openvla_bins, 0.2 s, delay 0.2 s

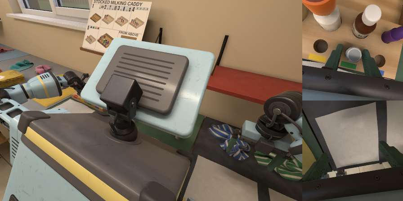R 320 185 465, -4 82 57, 86 32 -39, 110. L -392 -21 960, 19 45 87, 89 29 -35, 43. Base. Camera 607, 5 -82 -57

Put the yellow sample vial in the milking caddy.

128 128 128 128 128 128 255 127 119 111 128 128 128 99 128 128 128
